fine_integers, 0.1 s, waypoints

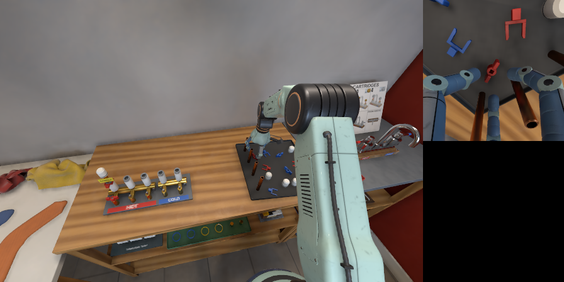R 561 -136 919, -1 0 -100, -34 94 1, 45, tips 0 -30 147, 26 15 147, -27 16 146. Base. Head -11 45. Camera 49 195 1561, 69 -13 -71, -18 -98 0
56050,-13617,91930,5447,-30861,-63,4475,0,-2968,14657,2635,1522,14659,-2681,1558,14625,0,0,0,-1842,7867

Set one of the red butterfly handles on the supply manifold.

56168,-13594,90759,5266,-30915,-45,3912,0,-2696,14654,2379,1399,14655,-2432,1437,14625,15,46,-2,-1842,7868
